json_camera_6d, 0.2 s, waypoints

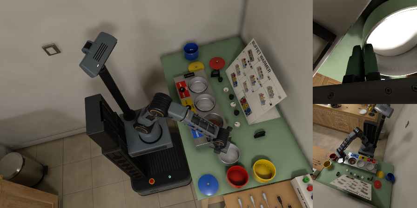R 349 252 1330, 16 49 86, 88 32 -35, 6. Base. Camera 2240, -17 -49 -86
{"arm": {"position": [0.349, 0.252, 1.330], "rotation": [0.447, -0.813, 0.373, 0.879, 0.322, -0.351], "gripper": 0.006}, "base": [0.000, 0.000, 0.000]}

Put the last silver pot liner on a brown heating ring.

{"arm": {"position": [0.332, 0.205, 1.264], "rotation": [0.445, -0.812, 0.377, 0.880, 0.319, -0.353], "gripper": 0.000}, "base": [0.000, 0.000, 0.000]}
